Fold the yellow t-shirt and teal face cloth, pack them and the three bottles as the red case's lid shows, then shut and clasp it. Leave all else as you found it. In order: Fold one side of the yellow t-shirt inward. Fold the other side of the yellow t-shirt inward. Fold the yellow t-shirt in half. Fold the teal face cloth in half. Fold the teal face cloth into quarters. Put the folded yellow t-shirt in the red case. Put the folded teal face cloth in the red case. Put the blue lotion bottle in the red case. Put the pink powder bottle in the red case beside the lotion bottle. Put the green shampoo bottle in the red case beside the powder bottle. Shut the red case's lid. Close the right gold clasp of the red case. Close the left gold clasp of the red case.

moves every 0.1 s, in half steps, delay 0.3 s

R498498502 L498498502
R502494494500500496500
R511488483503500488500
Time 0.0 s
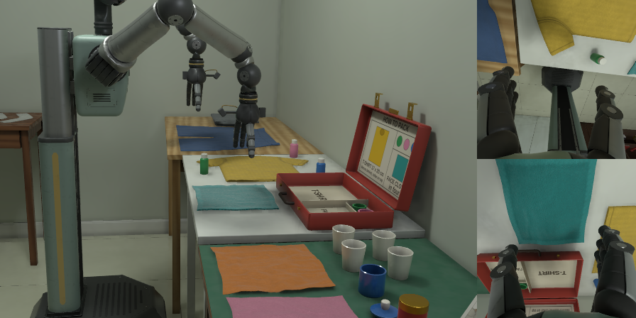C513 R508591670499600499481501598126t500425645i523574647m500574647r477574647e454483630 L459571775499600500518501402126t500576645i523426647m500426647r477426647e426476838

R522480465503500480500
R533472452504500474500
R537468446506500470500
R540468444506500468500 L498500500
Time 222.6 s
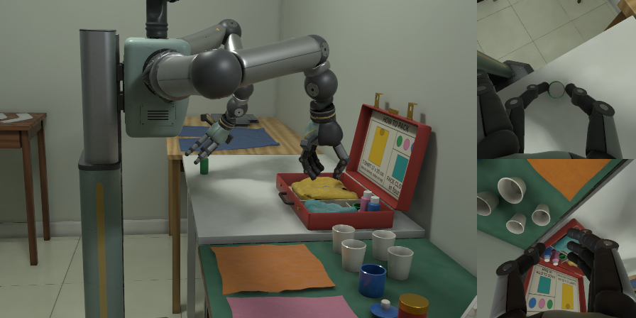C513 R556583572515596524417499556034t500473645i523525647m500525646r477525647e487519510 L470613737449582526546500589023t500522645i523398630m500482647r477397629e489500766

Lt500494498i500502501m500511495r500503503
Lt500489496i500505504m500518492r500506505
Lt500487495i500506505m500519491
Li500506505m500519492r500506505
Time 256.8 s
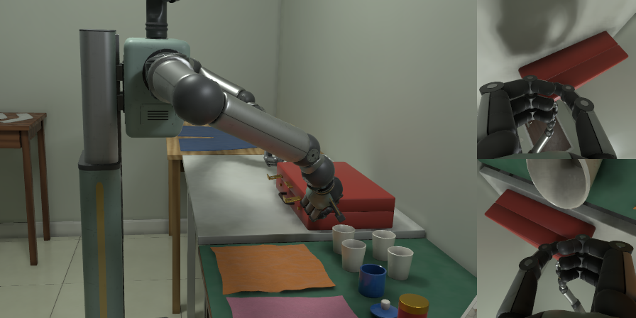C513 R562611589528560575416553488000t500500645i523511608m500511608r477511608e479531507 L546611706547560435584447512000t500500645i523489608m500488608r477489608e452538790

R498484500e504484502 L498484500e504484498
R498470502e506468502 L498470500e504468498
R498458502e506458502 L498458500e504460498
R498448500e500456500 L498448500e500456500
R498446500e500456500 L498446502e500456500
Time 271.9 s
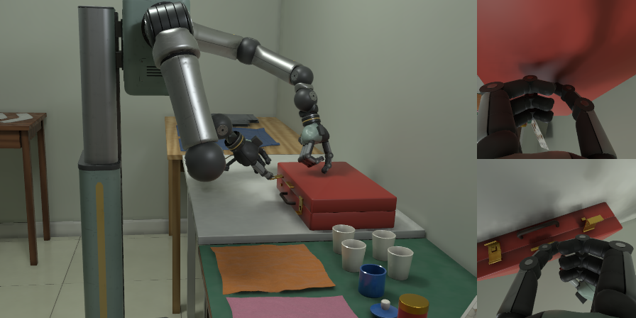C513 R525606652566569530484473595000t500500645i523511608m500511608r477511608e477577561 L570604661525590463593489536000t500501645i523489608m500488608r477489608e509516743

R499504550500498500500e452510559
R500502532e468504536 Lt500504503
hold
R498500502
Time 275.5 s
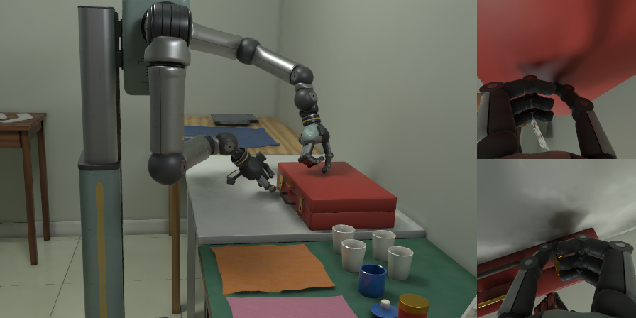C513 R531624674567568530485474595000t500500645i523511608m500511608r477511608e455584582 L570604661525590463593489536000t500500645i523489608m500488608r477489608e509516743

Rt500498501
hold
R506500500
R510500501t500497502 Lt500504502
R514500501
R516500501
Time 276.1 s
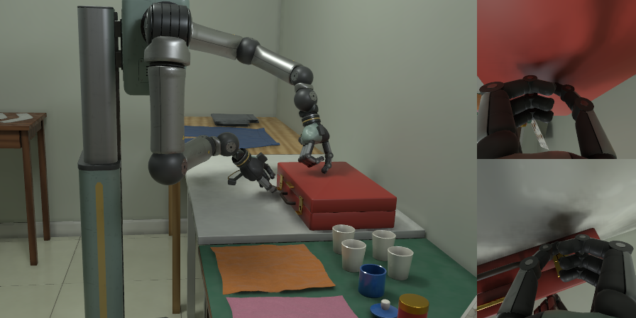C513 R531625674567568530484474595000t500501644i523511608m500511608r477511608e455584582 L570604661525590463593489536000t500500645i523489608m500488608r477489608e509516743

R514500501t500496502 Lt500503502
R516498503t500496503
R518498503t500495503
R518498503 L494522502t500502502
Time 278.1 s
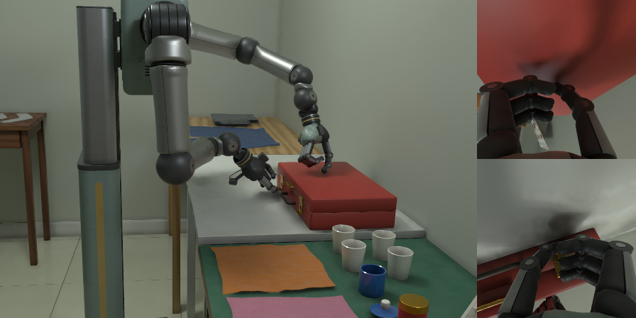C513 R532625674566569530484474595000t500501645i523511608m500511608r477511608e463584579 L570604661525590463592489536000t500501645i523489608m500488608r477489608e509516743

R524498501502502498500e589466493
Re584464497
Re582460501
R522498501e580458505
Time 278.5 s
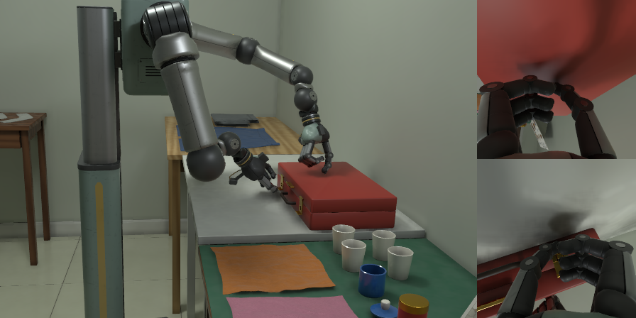C513 R532625674566569530484474595000t500500645i523511608m500511608r477511608e483579576 L570604661525590463592489537000t500500645i523489608m500488608r477489608e509516743

Re574456507 Lt500499500
Re568454508
Re560456508
Re556456509
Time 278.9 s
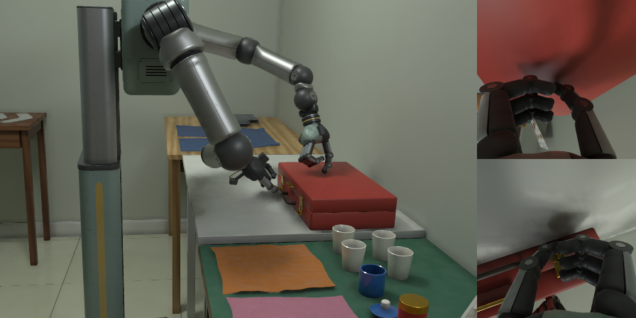C513 R532625674566569530484474595000t500500645i523511608m500511608r477511608e504569577 L570604661525590463592489537000t500500645i523489608m500488608r477489608e509516743

Re550456509
Re542458507
Re536462506
R520498501e532466506
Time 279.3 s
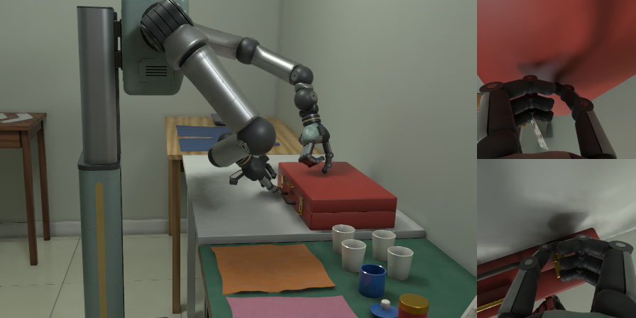C513 R532625674566569530484474595000t500500645i523511608m500511608r477511608e516559580 L570604661525590463592489537000t500500645i523489608m500488608r477489608e509516743

Re528468506
Re524470505 Lt500499500
R520498501e522472505
Re520474507
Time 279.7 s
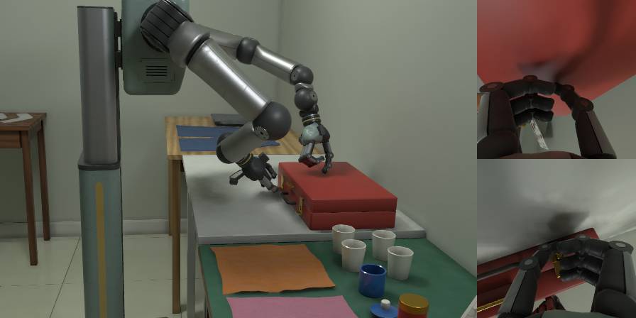C513 R532625674566569530484474595000t500500645i523511608m500511608r477511608e524551582 L570604661525590463592489537000t500500645i523489608m500488608r477489608e509516743

Re518476507
Re515476509 Lt500499500
Re515478511
R516498499 L488516501
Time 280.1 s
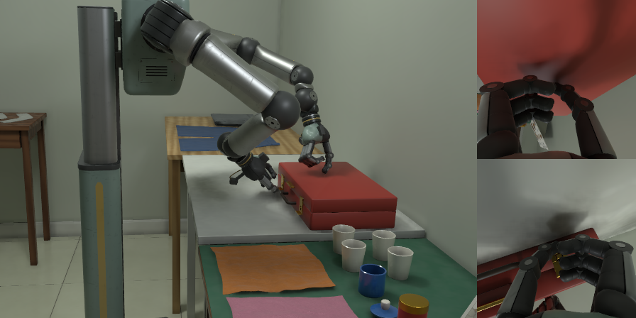C513 R532625674566569530484474595000t500499645i523511608m500511608r477511608e527546584 L570604661525590463592489537000t500500645i523489608m500488608r477489608e509516743

R508498499t500493503 L486502503
R494494494t500494503 L484482507
R475490488 L483456513t500499500
R459484485500500500500t500496502 L480438525
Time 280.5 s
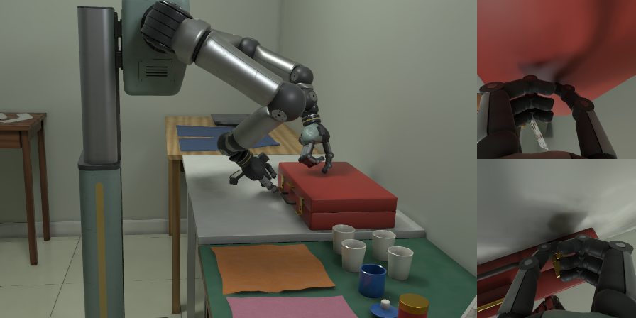C513 R532625674566569530484474595000t500499646i523511608m500511608r477511608e530542587 L570604661525590463592489536000t500500645i523489608m500488608r477489608e509516743

R453476479500498504500t500503498 L471438542t500501500
R462468470500498506500t500506497 L466444556t500501500
R472464462500498506500 L464452564
R483462459500498506500 L466462568
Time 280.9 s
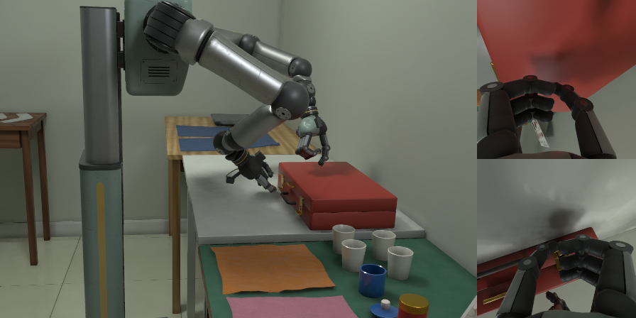C513 R528623672566569530485474595000t500494648i523511608m500511608r477511608e531540588 L567597664524590464593490536000t500499645i523489608m500488608r477489608e507512748

R489462457500498506500 L464470570e452476561
R491460455502498506500 L462474570e450478557
R493460455502498506500 L460478570e446482555
R493462455500498506500e479490421 L460482570
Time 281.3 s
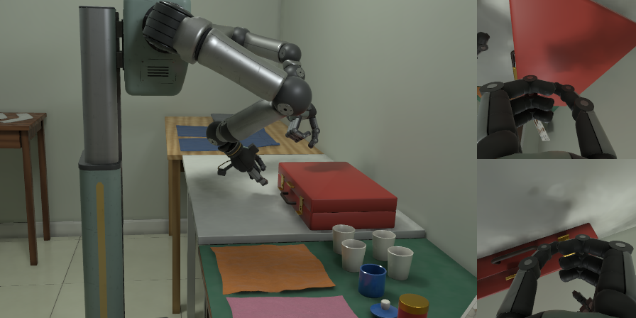C513 R522615665562572531484473595000t500499646i523511608m500511608r477511608e532537580 L559586678524590464593490536000t500500645i523489608m500488608r477489608e499506762

R495464454500498506500e471492416 L457484571
R497464456500498504500e461498415 L458486570
R498468460500498504500e447514413 L460492564
R500472466500498504500e437524416 L467494554
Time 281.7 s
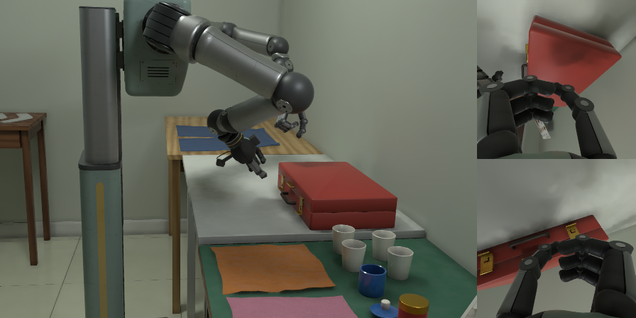C513 R521607655558575532484472595000t500499645i523511608m500511608r477511608e531533564 L551582693524590464593490536000t500500645i523489608m500488608r477489608e486502774

R502480472e436528432 L474498538
R501488482e455520457 L485498523
R503494490500500500500e479508481 L493500512
L498500502
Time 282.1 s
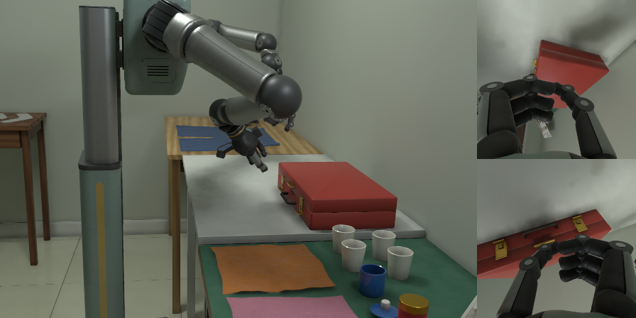C513 R520600647555577532484472595000t500500645i523511608m500511608r477511608e520535546 L542580707524590464593490536000t500500645i523489608m500488608r477489608e472500783

hold
R498500500
hold
hold
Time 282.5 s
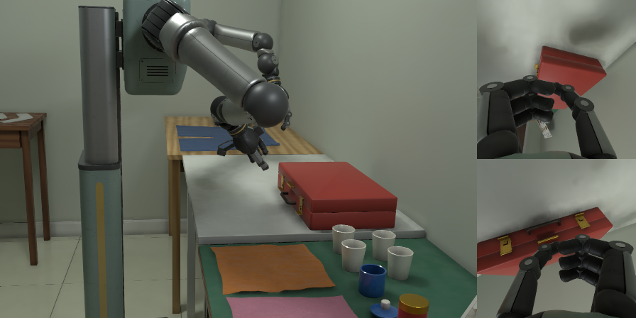C513 R521598644554577533483472595000t500500645i523511608m500511608r477511608e514537540 L540579711524590464593490536000t500500645i523489608m500488608r477489608e469500785

R492502498
hold
R496500500
hold
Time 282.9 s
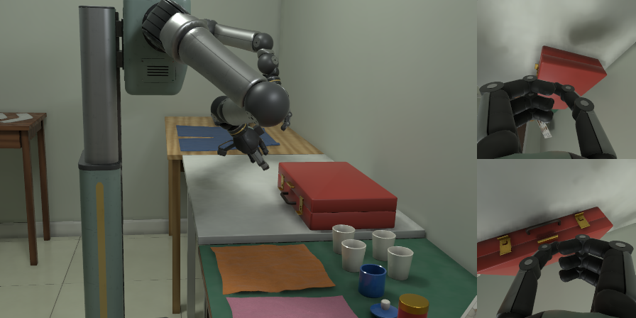C513 R521598644554577533484472595000t500500645i523511608m500511608r477511608e515536541 L540580711524590464593490536000t500500645i523489608m500488608r477489608e469500785

hold
hold
Lt500507503i500498508m500498508r500498508
Lt500530508i500485527m500485527r500485527
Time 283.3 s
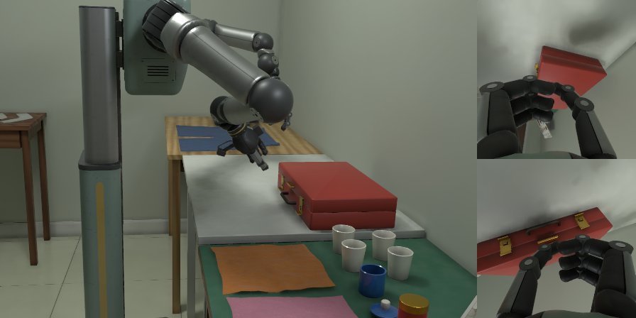C513 R521598645554577533483472594000t500500645i523511608m500511608r477511608e517535541 L540580711523590464593490536000t500500645i523489608m500488608r477489608e469500785

Lt500555506i500459538m500459538r500459538
Lt500561501i500443530m500443530r500443530
Lt500554493i500455514m500455514r500455514
Li500476501
Li500489498m500490498r500489498
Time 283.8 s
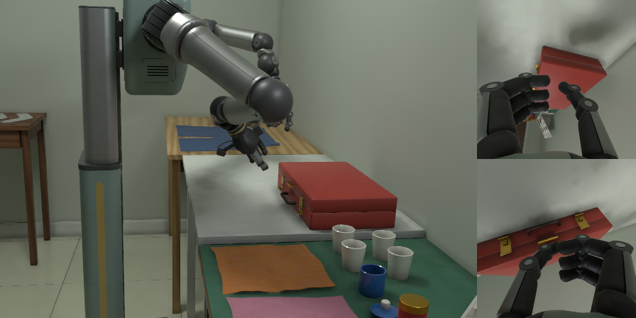C513 R521598644554577533483472594000t500500645i523511608m500511608r477511608e516535541 L540580711524590464593490536028t500521652i523476634m500475634r477476634e469500785

hold
Lm500496499
Rt500493503i500502508m500502508r500503508 Lt500502499
Rt500471507i500515527m500515527r500516527
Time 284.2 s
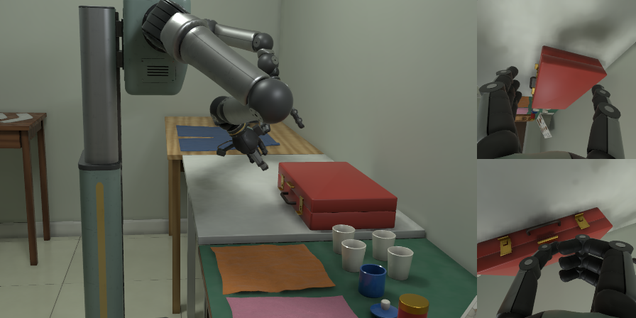C513 R521598644554577533484472595000t500500645i523511608m500511608r477511608e516535541 L540580711523590464593490536124t500572646i523430648m500430648r477431648e469500785

Rt500445505i500542538m500541538r500542538
Rt500440501i500558530m500557530r500558530
Rt500447494i500546514m500545514r500545514
Rt500465492
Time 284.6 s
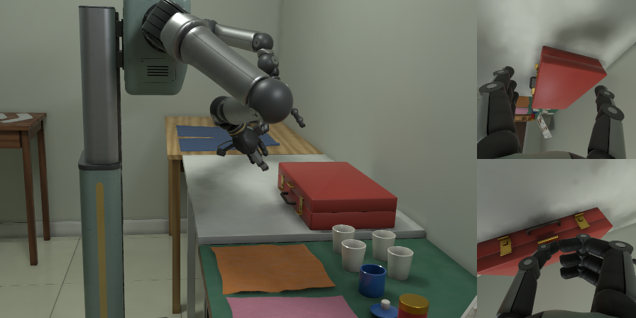C513 R521598644554577533484472595013t500487650i523517625m500518625r477518625e516535541 L540580711523590464593490536126t500575645i523426647m500426646r477426647e469500785

Ri500510498m500510498r500510498
hold
Rm500504499
hold
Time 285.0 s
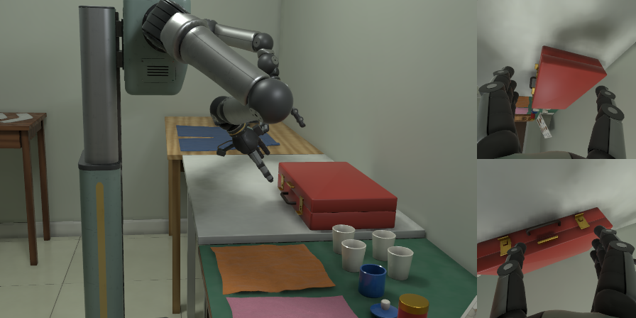C513 R521598644554577533484472595118t500433649i523569648m500568648r477568648e516535541 L540580711523590464593490536126t500576645i523426647m500426646r477426647e469500785

hold
hold
hold
hold
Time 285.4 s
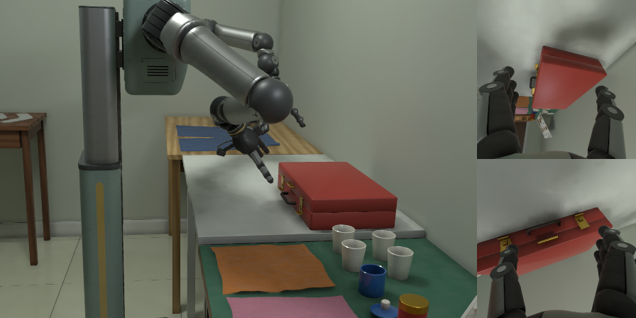C513 R521598644554577533483472595126t500425645i523573646m500574647r477573647e516535541 L540580711523590464593490536126t500576645i523426647m500426646r477426647e469500785

hold
hold
hold
hold
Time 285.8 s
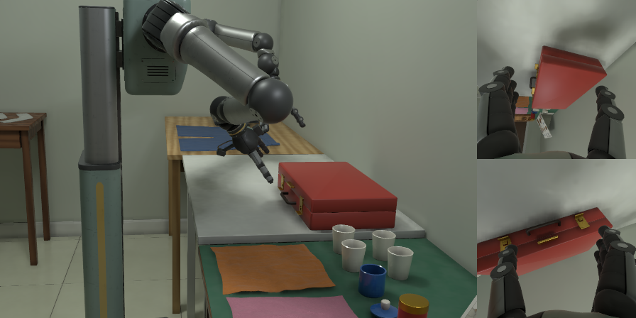C513 R521598644554577533483472595126t500424645i523573646m500574647r477573647e516535541 L540580711523590464593490536126t500576645i523426647m500426646r477426647e469500785

hold
hold
hold
hold
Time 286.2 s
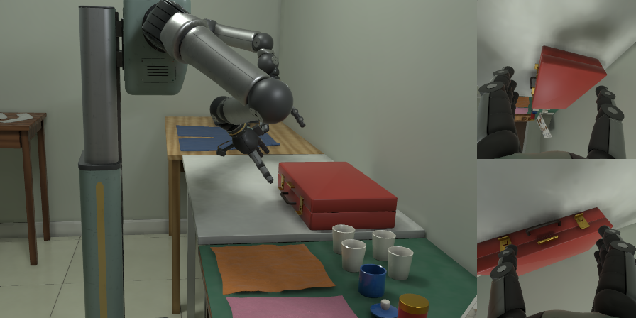C513 R521598644554577533483472595126t500424645i523573646m500574647r477573647e516535541 L540580711523590464593490536126t500576645i523426647m500426646r477426647e469500785

done
